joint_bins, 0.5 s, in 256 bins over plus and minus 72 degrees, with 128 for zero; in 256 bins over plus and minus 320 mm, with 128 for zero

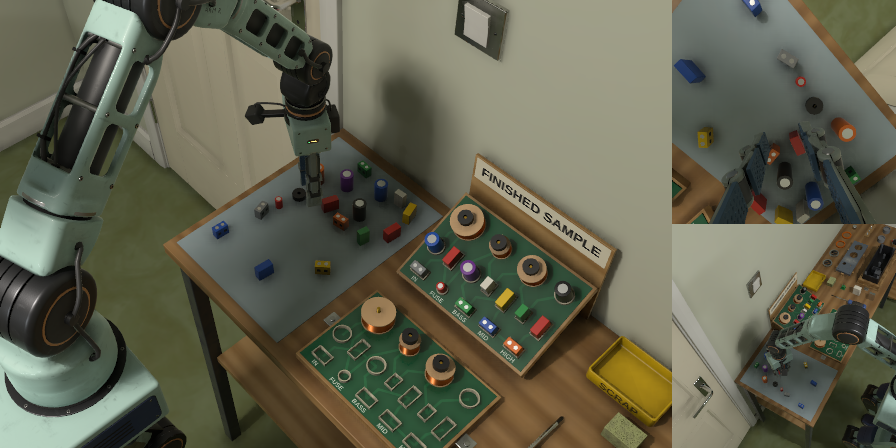R joints -18 45 -5 97 6 39 38, 538 124 86, 0 0 -100, 48 88 0, 40. Torso joints 391. Base. Camera -57 -614 1131, 42 48 -77, 74 -67 -1

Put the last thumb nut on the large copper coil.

127 136 138 117 116 131 99 74 128 128 128 128
